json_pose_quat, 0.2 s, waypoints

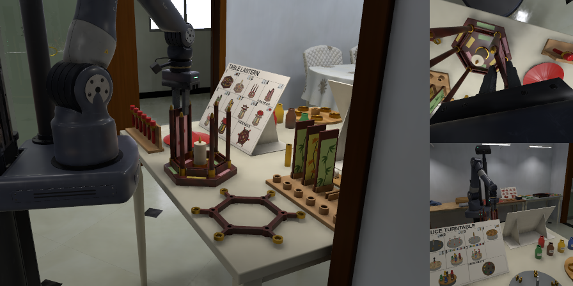R 304 251 189, 0 0 -100, -72 70 0, 22. Base. Camera 216 -892 483, 16 93 -33, 99 -16 1
{"arm": {"position": [0.304, 0.251, 0.189], "rotation": [0.002, 0.390, -0.921, 0.001], "gripper": 0.022}, "base": [0.000, 0.000, 0.000]}

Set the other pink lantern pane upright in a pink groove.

{"arm": {"position": [0.304, 0.251, 0.195]}}
